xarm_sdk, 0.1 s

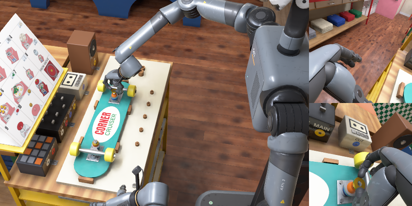R 652 -290 103, 0 0 -100, 77 -64 0, 10, tips 17 27 108, 25 62 109, 6 45 63, -13 42 57. L 590 289 165, 38 -61 -69, -76 -63 14, 96, tips 17 13 122, 29 -106 123, 6 -107 125, -18 -107 121. Camera 410 936 1313, 3 -69 -72, -100 -6 1
right.set_servo_cartesian([651.7, -290.0, 102.9, -179.9, -0.1, 50.2])
right.set_gripper_position(86)
right.move_thumb(16.6, 27.4, 107.9)
right.move_index(25.3, 62.4, 109.3)
right.move_middle(5.6, 44.8, 63.4)
right.move_ring(-13.5, 42.2, 56.9)
left.set_servo_cartesian([589.7, 289.5, 165.2, 168.8, -45.1, -42.2])
left.set_gripper_position(850)
left.move_thumb(16.9, 12.6, 122.0)
left.move_index(29.1, -106.0, 123.5)
left.move_middle(5.6, -106.9, 124.6)
left.move_ring(-18.0, -107.0, 121.0)

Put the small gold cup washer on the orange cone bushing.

right.set_servo_cartesian([651.8, -290.0, 98.5, -180.0, -0.1, 50.2])
right.set_gripper_position(0)
right.move_thumb(18.2, 33.5, 104.9)
right.move_index(24.4, 54.4, 105.3)
right.move_middle(5.6, 44.8, 63.3)
right.move_ring(-13.3, 41.5, 57.6)
left.set_servo_cartesian([589.6, 289.1, 165.3, 168.8, -45.1, -42.2])
